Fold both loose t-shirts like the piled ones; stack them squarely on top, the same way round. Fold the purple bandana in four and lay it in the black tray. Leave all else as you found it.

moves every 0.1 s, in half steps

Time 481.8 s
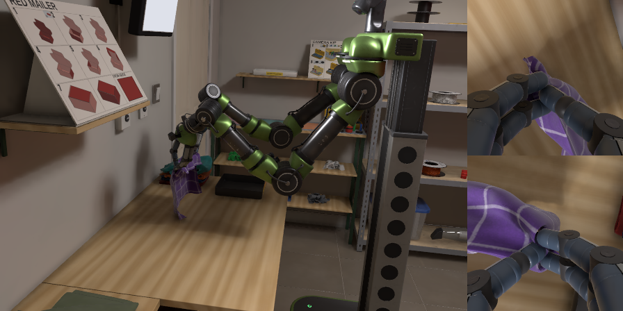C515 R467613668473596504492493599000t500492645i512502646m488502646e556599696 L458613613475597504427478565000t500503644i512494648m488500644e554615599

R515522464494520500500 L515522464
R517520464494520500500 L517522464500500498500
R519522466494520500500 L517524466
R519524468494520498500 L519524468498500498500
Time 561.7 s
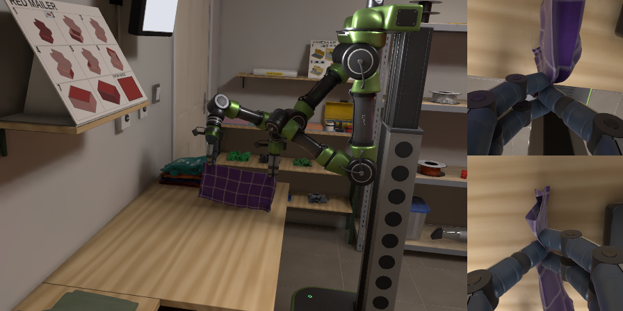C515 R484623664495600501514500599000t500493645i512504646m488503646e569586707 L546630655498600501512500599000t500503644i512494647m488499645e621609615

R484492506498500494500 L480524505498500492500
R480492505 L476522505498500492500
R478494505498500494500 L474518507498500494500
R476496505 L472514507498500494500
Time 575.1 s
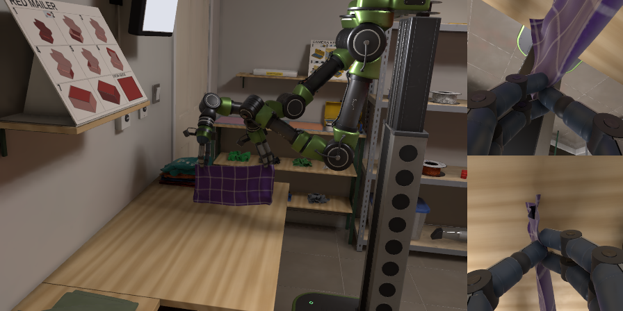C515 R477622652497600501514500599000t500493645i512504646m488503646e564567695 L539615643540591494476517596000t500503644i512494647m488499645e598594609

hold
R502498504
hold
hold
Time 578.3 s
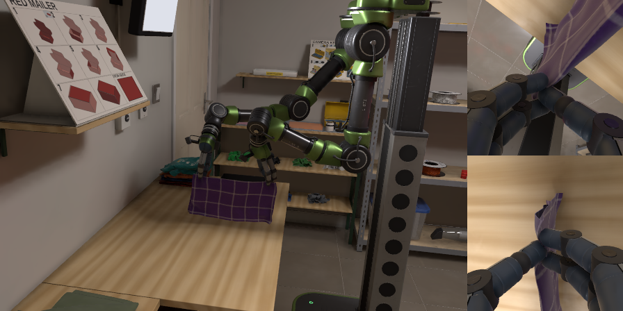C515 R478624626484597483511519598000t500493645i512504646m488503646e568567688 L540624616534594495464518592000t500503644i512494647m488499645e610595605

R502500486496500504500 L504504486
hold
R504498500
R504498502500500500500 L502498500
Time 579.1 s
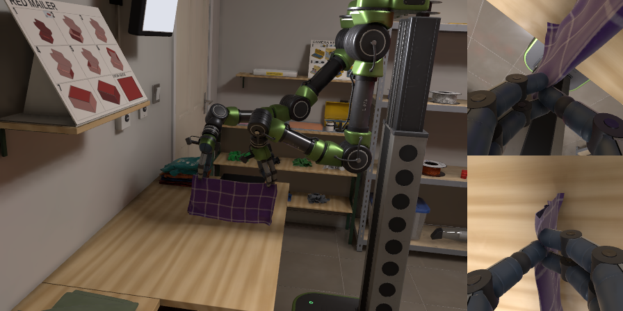C515 R478625624483597482510520597000t500493645i512504646m488503646e568568687 L540624614534594495464518592000t500503644i512494647m488499645e610595605

L502498504
hold
hold
hold
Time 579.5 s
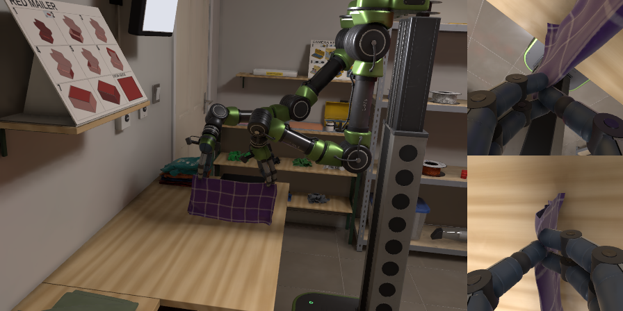C515 R478625624483597482510520597000t500493645i512504646m488503646e568568687 L540624615534594495464518592000t500503644i512494647m488499645e610595605

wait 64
Lm500512493
hold
hold
hold
hold
hold
hold
hold
hold
hold
hold
hold
hold
hold
hold
hold
hold
L502500502
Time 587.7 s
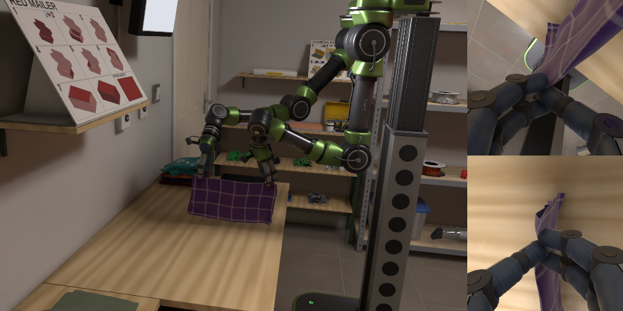C515 R478625624483597482510520597000t500493645i512504646m488503646e568568687 L540624615534594495464518592000t500503644i512494647m488500645e610595605

R502500504498500500500 L504504504
R502504506 L504508506496500502500
R504512512496500500500 L504516512494502502500
R506516516494500502500 L506522516490502502500
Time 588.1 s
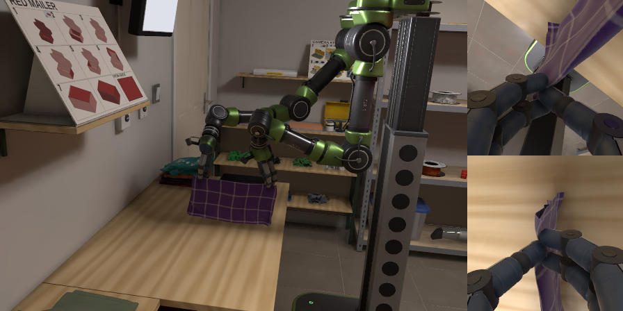C515 R478626625483597481510521597000t500493645i512504646m488503646e568568688 L540626615534594493465520591000t500503644i512494647m488500645e611595605

R505522522492498502500 L505528522488504504500
R507524528490498502500 L507530528486504504500
R507526534490498502500 L507530532484504504500
R509524538490500502500 L509528536484504504500
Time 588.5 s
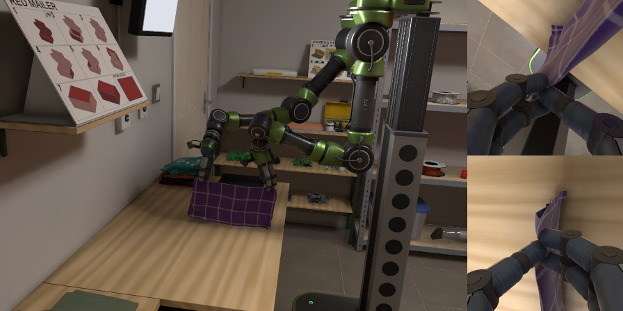C515 R478629628483596476509525596000t500493645i512504646m488503646e570570691 L541630619532594486466526590000t500503644i512494647m488500645e613595605

R509520540490500502500 L509522540484506504500
R509518544490500502500 L509518544486506502500
R509514544490500502500 L509514546486504502500
R509514546490500502500 L509512546488504502500
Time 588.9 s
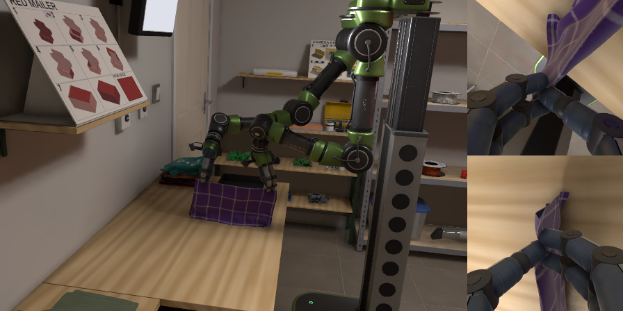C515 R479633635482594471509530595000t500493645i512504646m488503646e572574695 L542634625531592477468533589000t500503644i512494647m488500645e613595605

R509512544492500502500 L509512546488504502500
R509514546492500502500 L509512546488504502500
R509516544492498502500 L509514546488504502500
R509520544 L509518544488502502500
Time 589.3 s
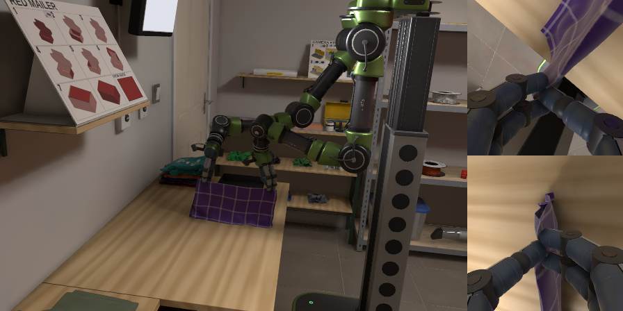C515 R480635642481593467509535593000t500493645i512504646m488503646e575577699 L543636632530591470470539587000t500503644i512494647m488500645e611595605

R509522542494500502500 L509520542488502502500
R509522540494500502500 L509522540490502500500
R509524540 L509522540490504500500
R509524538496500500500 L509524538490504500500
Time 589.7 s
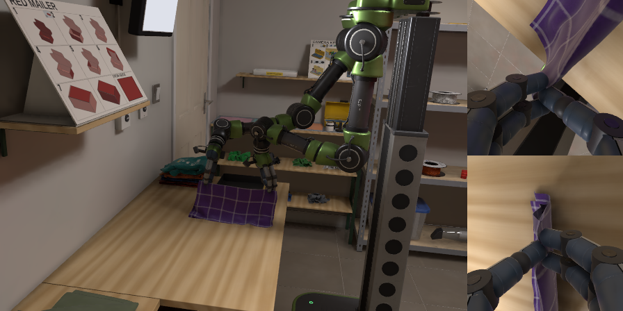C515 R482639649481591464508538592000t500493645i512504646m488503646e577579703 L544640639529588463471545585000t500503644i512494647m488500645e609595606

R509526538496500500500 L507524538492504500500
R507526536 L507526538492502500500
R507528536 L507526538492502500500
R507530536498500500500 L507528536492502500500
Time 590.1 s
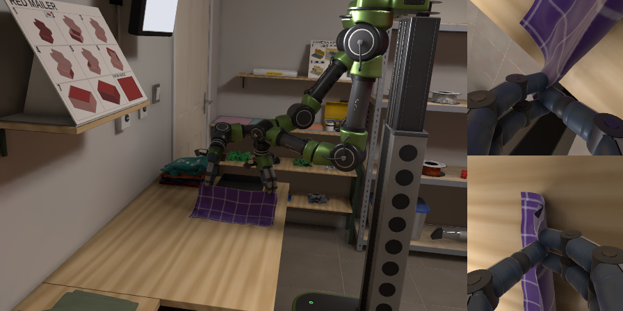C515 R482644654481591462508540591000t500493645i512504646m488503646e577579705 L545644645529586458473549583000t500503644i512494647m488500645e607595607

R507530534 L507530534494502500500
R509532534498500502500 L509532534494504500500
R507532532498500502500 L507532532494504502500
R509534532 L507532532
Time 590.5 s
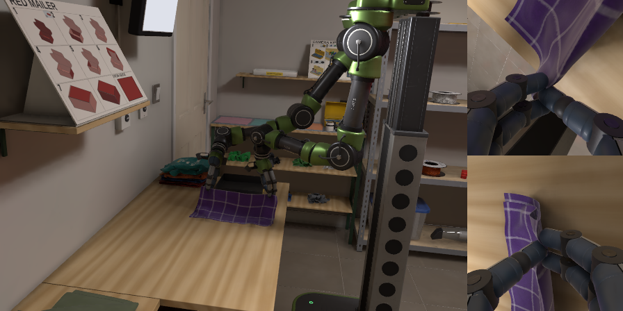C515 R483649660480590461508541591000t500493645i512504646m488503646e578580708 L545649650528584454474552581000t500503644i512494647m488500645e604594609

R507532530498500500500 L507534530496502502500
R507534530 L507534530496502500500
R505534528 L507534530
R505534528 L505534528498500500500
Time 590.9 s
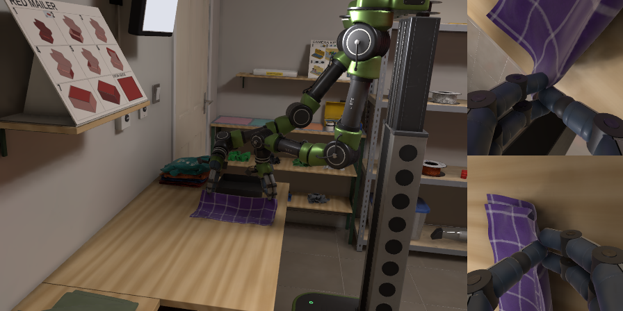C515 R484654664481590460508542591000t500493645i512504646m488503646e576579709 L546655655528583452475554580000t500503644i512494647m488500645e602594612

R505534528 L505536528498500502500
R507534528 L505536526498500502500
R507534524 L505532524
R507530522 L505530520
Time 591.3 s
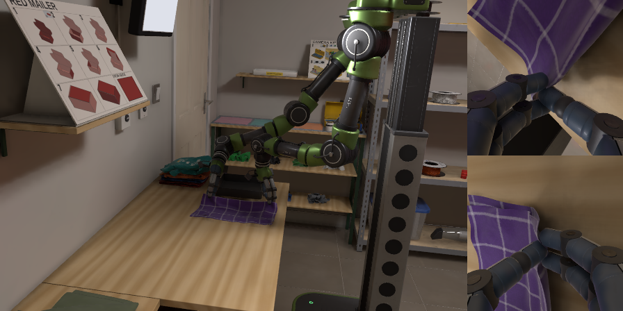C515 R485660668481590460508542591000t500493645i512504646m488503646e574577711 L547660659527583451475555580000t500503644i512494647m488500645e600594614

R506524516 L506524516
R504518512 L504518512500500500500
L504510508
hold
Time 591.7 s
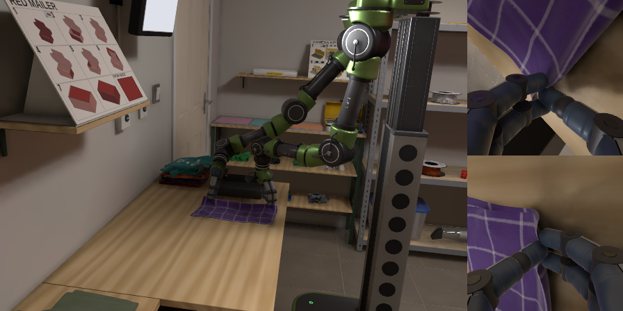C515 R485663670481590460508542591000t500493645i512504646m488503646e571575712 L547663661527583451475555579000t500503644i512494647m488500645e599593616

hold
hold
hold
hold
hold
L502500498
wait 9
R502498500
R502498502500500502500 L502500502
R502500504 L504502504
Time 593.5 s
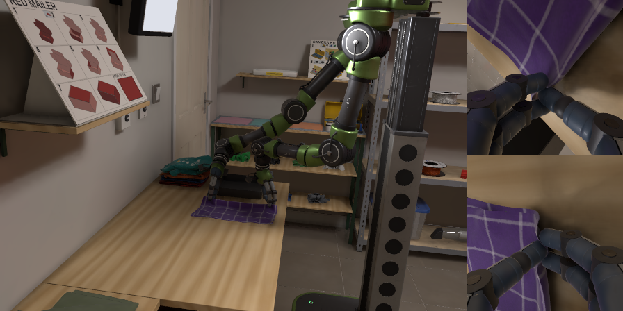C515 R485663671480590460507542591000t500493645i512504646m488503646e571575712 L547663661527583451475555580000t500503644i512494647m488500645e599593616

R502502508498500502500 L504502506498502500500
R502502510498500502500 L506504508
R502502512 L506504510
R504504512498500502500 L506504510498500500500
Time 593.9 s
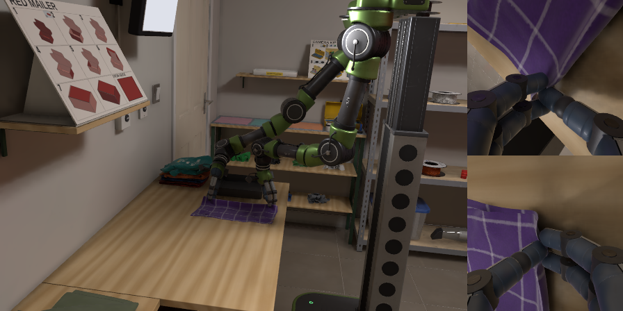C515 R485664672480589460507542590000t500493645i512504646m488503646e570575712 L548664662527582450476556579000t500503644i512494647m488500645e598593617

R502502512 L506504510
R502502510498500504500
L504502506
R502498504
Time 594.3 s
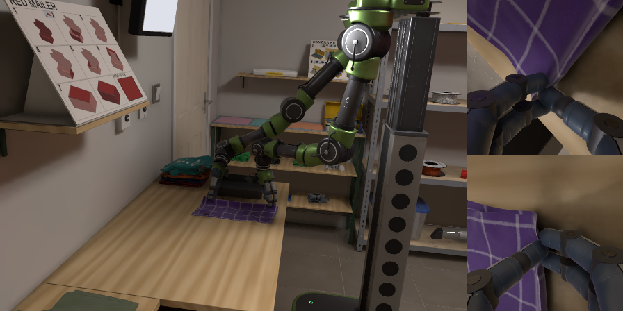C515 R485665674478588459506544590000t500493645i512504646m488503646e569574713 L548665664527582450476556579000t500503644i512494647m488500645e598593618

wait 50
Rt500521489i500484492 Lt500481489
Rt500513493i500491495m500491495 Lt500489493i500512494m500505497
Rt500499498i500504498m500505498 L502498500t500505499i500498498m500492500
Rt500489500i500512500m500511499 Lt500515502i500489500m500483502
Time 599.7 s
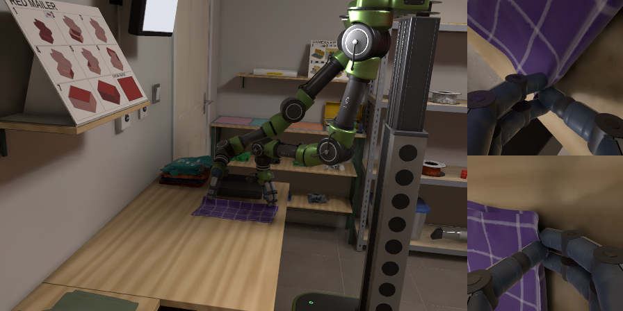C515 R485665674478588459506544590000t500493644i512505646m488505646e570574714 L548665664527582450476556579000t500503643i512493646m488498644e597593618

Rt500486501i500515501m500515500 Lt500518502i500487500m500486502
Rt500488502 Lm500488502
Rt500495501i500506501m500507501 Lt500506500i500495500
Ri500501500
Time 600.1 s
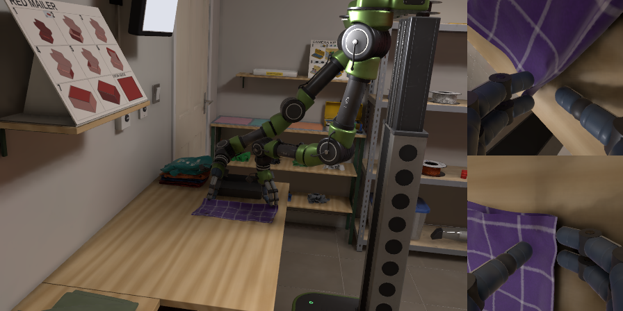C515 R485665674478588459506544590021t500480645i512519647m488518646e570574714 L548664664527582450476556579019t500518645i512481646m488483647e597593618

Rt500501500 Lt500503501
R504496500
Rm500501501 L502498500t500504502
hold
R504496500 L502496500
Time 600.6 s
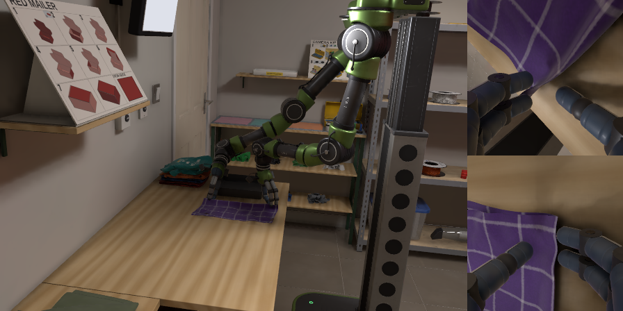C515 R485664674478588459506544590021t500481645i512519647m488518647e570575714 L548664664527582450476556579020t500518645i512481646m488482647e597593618

R504496500 Lt500504501
L500496502t500504501
Lt500504501
R502496500
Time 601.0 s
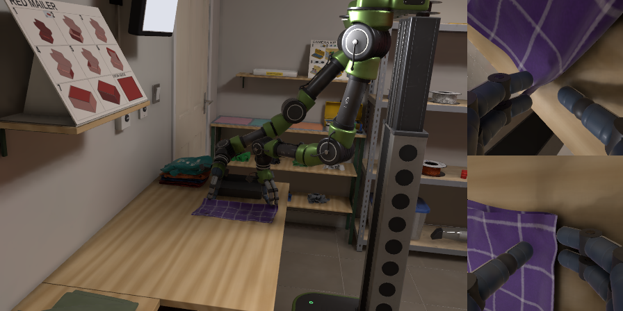C515 R485664674478588459506544590021t500481645i512519647m488519647e571575714 L548664664527582450476556579022t500520646i512481646m488482647e597593618

hold
hold
hold
R504492502t500496500i500503500m500503500 L500496502t500506500i500497500m500497500
R506488504 L500492506
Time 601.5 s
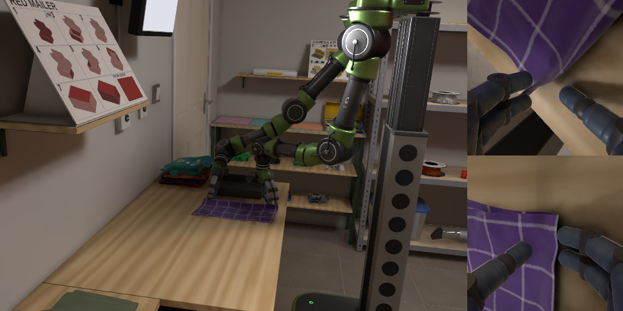C515 R485664674478588459506544590024t500479645i512520647m488520647e571575714 L548664664527582450476556579026t500523646i512480646m488480647e597593618

R508480508502502498500t500497500 L498484514502502502500t500506500m500497500
R508472512 L496476518
R512464516504502496500 L493466520506500504500t500499500
R514456518506500496500 L492460518508500504500t500497500
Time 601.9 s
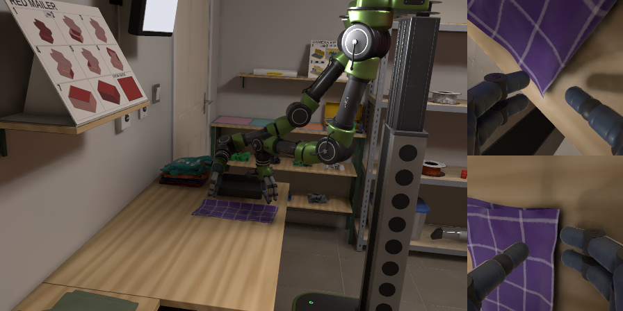C515 R486660676479589460508542590027t500477645i512522647m488522647e576579714 L547660667526583451475555580031t500526646i512478647m488478647e597593619

R516454518508502494500 L490456514512498506500t500496500
R516452518510504492500 L490456508516498510500
R518454516510510488500 L490454502520494513500
R518454514510514486500 L490456496524492517500
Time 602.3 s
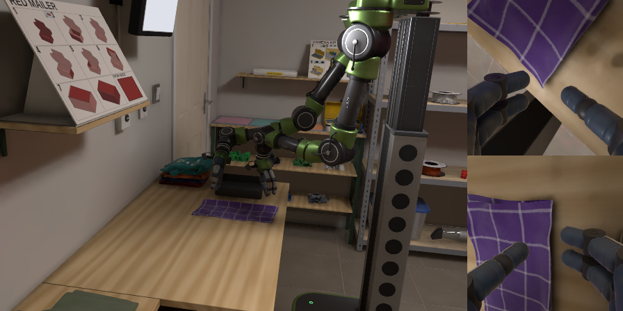C515 R488652679482592465512537592028t500477645i512522647m488522647e583583714 L545653669522589459471546584028t500523646i512478647m488478647e599593616

R520458513512518484500 L490458492524488519500
R518462510512520484500 L492462490525486521500
R516468508512520486500 L494468488524486519500
R512474506510518488500 L496474488522488517500
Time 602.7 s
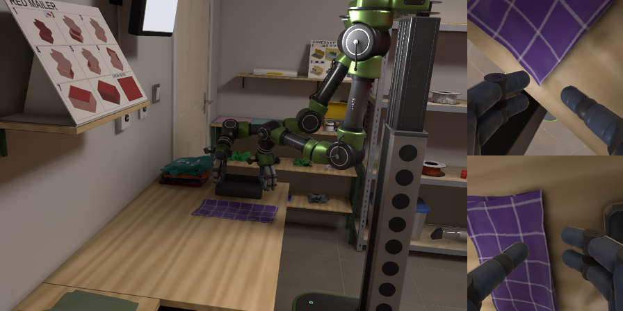C515 R491647681487595473525529592028t500477645i512522647m488522647e588586714 L543647668515595473461531587028t500523646i512478647m488478647e605594610

R510480502508514490500 L496480488518490512500
R508486502506510492500 L498484490514492508500
hold
R504496500502504498500
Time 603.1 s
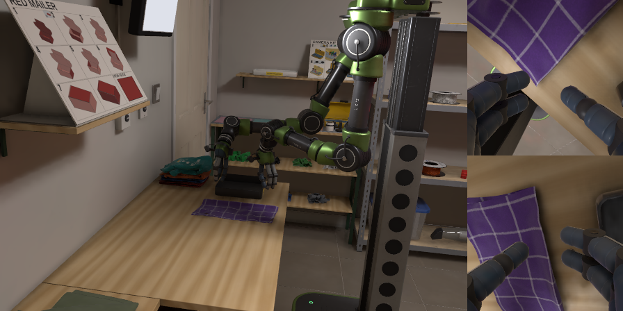C515 R492645682489597477530525592028t500477645i512522647m488522647e589586713 L543645666511597480456523587028t500523646i512478647m488478647e609595606

hold
R502498500 L502498498500500502500
hold
hold
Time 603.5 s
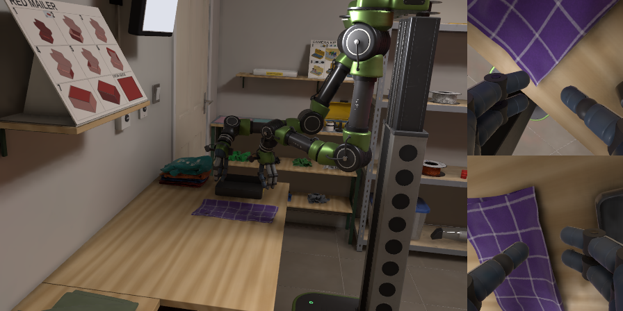C515 R492645682489597477531525592028t500477645i512522647m488522647e590586713 L543645666511597480456522587028t500523646i512478647m488478647e610595605

R504496504500504498500 L496498498502498500500
R508496510500510496500 L488498498504494502500
R511494520500516492500 L478496495506490502500
R515494528500524490500 L470494493510488504500
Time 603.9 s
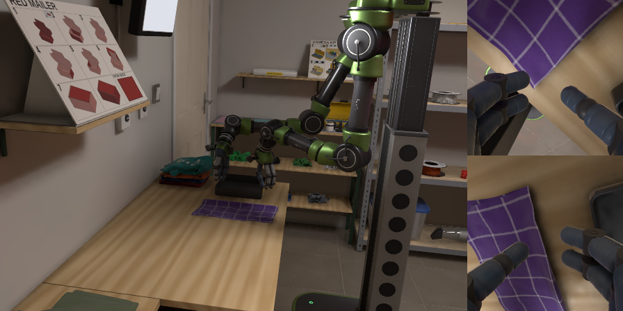C515 R493645684491597478537524590028t500477645i512522647m488522647e591587713 L540645666511598483453520586028t500523646i512478647m488478647e610595605

R519494535500530488500 L460494491512484504500
R523494537502536486500 L452494491514482504500
R525494533502538486500 L446494491514478504500
R525496529502540484500 L444496493514478504500
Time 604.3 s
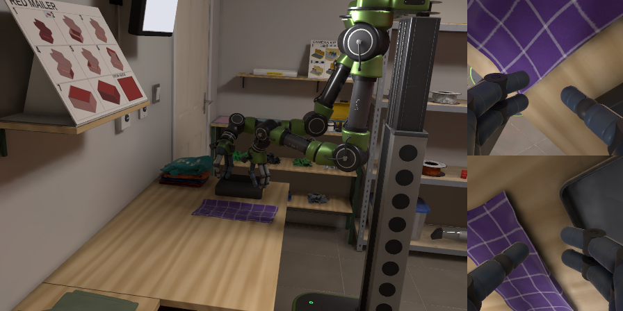C515 R496644689494598480555520581028t500477645i512522647m488522647e595589714 L533644665510599491444513582028t500523646i512478647m488478647e608595606

R523496523502540486500 L442496494512478504500
R524498517504540486500 L440498496512478504500
R524500509504540486500 L438500496510478504500
R524504501506540486500 L438504498510478504500
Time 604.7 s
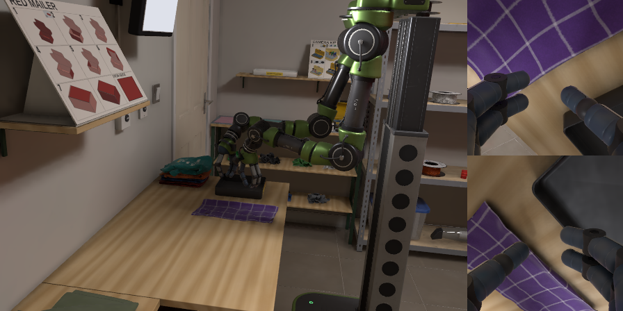C515 R500644692498598483573514567028t500477645i512522647m488522647e600590714 L523644664509600498434507575028t500523646i512478647m488478647e605594608

R524510497506540488500 L436508500510478502500
R524514493506542488500 L434514502510478502500
R526522493506540488500 L432520504510478502500
R524526491506540490500 L434526504508478502500
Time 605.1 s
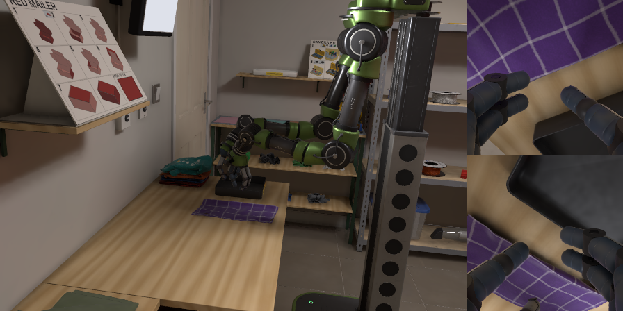C515 R503646691501599486587506550028t500477645i512522647m488522647e604591713 L512647665508600505426503567028t500523646i512478647m488478647e599594611

R524528489506536490500 L438528504508480502500
R522526491506532492500 L446526505506484502500
R518520490504524494500 L456522503504486502500
R514516492502518496500 L468516503504490502500
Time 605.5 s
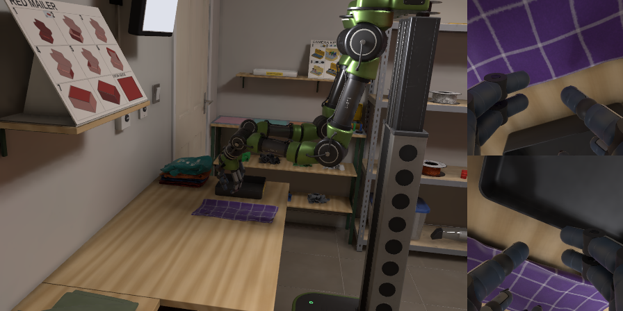C515 R506651690503599488594501535028t500477645i512522647m488522647e607592712 L504651666507599509420500560028t500523646i512478647m488478647e593593613

R510510494502512498500
L492504502
hold
L500498500500500500500
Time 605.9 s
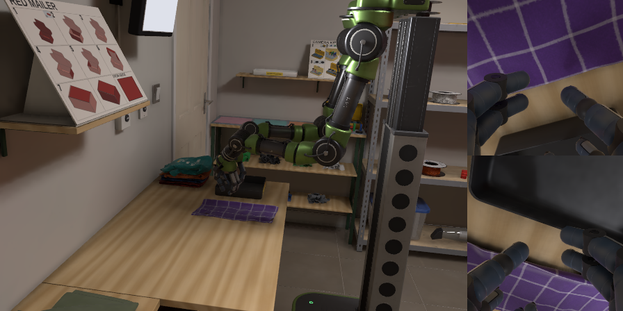C515 R507652689504599489595500531028t500477645i512522647m488522647e608592712 L502652666506599510419500559028t500523646i512478647m488478647e591592614

hold
hold
B500501500
B496509500
B490522500
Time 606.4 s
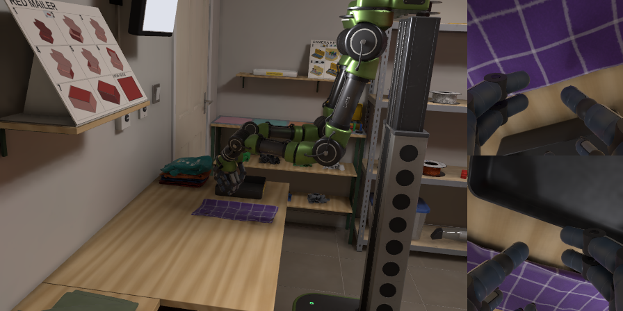C515 R508652688504599489595500531028t500477645i512522647m488522647e608592710 L502652664507599509419500559028t500523646i512478647m488478647e591592613

B485536500
B481545500
B480548500
B482543500
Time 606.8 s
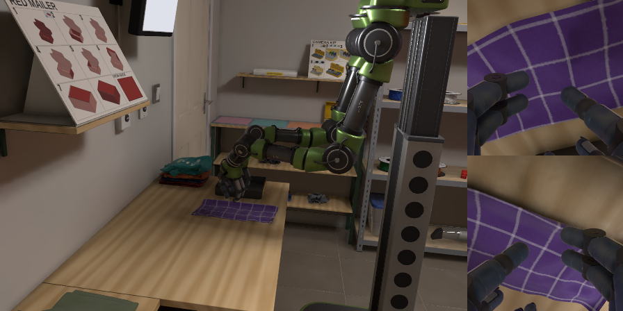C515 R512651669503599489595500531028t500477645i512522647m488522647e613592692 L507652645506599510419500559028t500523646i512478647m488478647e596593594

B487532500
B493516500
hold
hold
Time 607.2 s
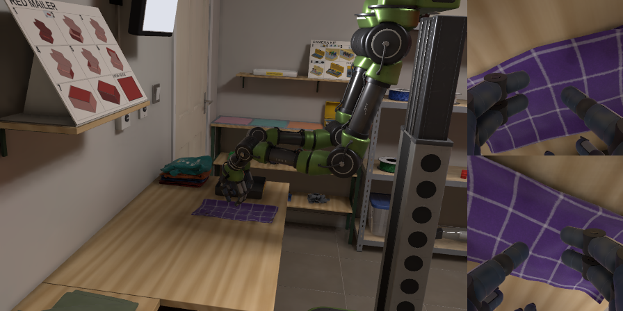C515 R514652660504599489595500531028t500477645i512522647m488522647e615592682 L508652637507599510419500559028t500523646i512478647m488478647e597592585

hold
hold
hold
hold
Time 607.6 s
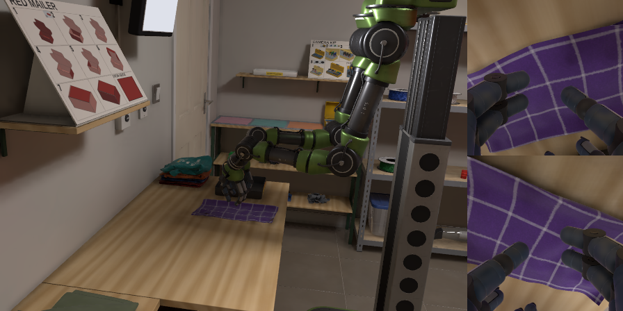C515 R514652660503599489595500531028t500477645i512522647m488522647e615592683 L509652637507599510419500559028t500523646i512478647m488478647e598592585

hold
hold
hold
hold
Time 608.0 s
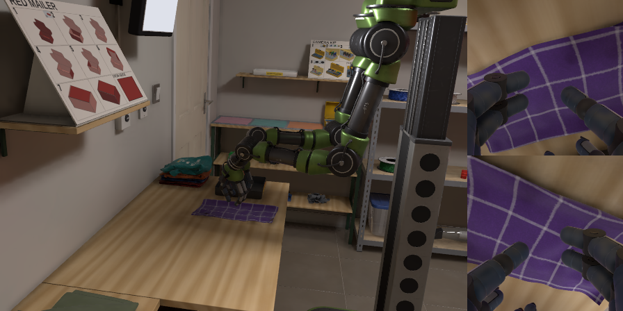C515 R514652661504599489595500531028t500477645i512522647m488522647e615592683 L508652637507599509419500559028t500523646i512478647m488478647e598592585

hold
hold
R502502500 L502502500
R502506500 L502506502
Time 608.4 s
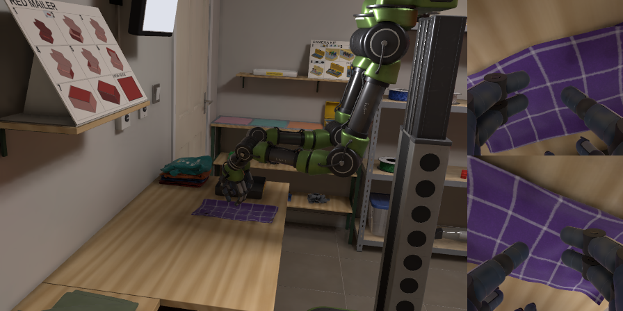C515 R514652660503599489595500531028t500477645i512522647m488522647e615592683 L509652637507599510419500559028t500523646i512478647m488478647e598592585

R502512502 L504512506
R504516502 L506516508
R504522502 L506520510
R506526502 L506524510
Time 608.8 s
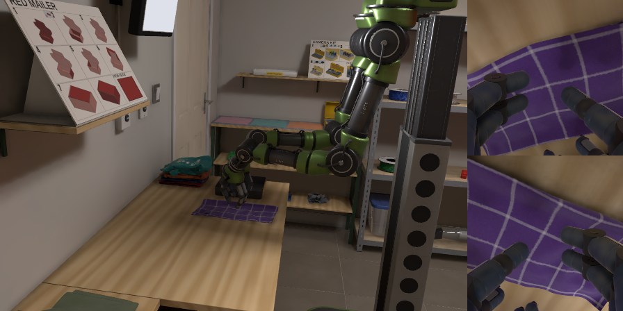C515 R514655661504599489595500531028t500477645i512522647m488522647e615592683 L509655638507599509419500559028t500523646i512478647m488478647e598592585

R506528502 L506528508
R504530502 L506530506
R504532502 L506530504
R504530502 L504530502
